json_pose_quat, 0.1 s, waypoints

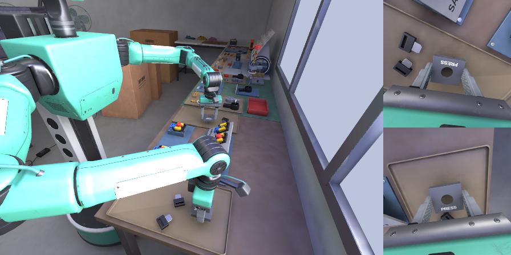R 683 -276 42, 0 -1 -100, 2 -100 1, 59. L 587 242 39, 0 0 -100, -96 -26 0, 59. Base. Camera 720 -558 521, -23 79 -57, 96 29 3
{"right": {"position": [0.683, -0.276, 0.042], "rotation": [0.003, 1.000, 0.010, 0.000], "gripper": 0.059}, "left": {"position": [0.587, 0.242, 0.039], "rotation": [0.001, 0.795, -0.607, 0.002], "gripper": 0.059}, "base": [0.000, 0.000, 0.000]}

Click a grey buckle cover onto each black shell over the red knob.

{"right": {"position": [0.678, -0.272, 0.063], "rotation": [0.001, 1.000, 0.013, 0.000], "gripper": 0.049}, "left": {"position": [0.585, 0.239, 0.058], "rotation": [0.001, 0.760, -0.650, 0.001], "gripper": 0.049}, "base": [0.000, 0.000, 0.001]}
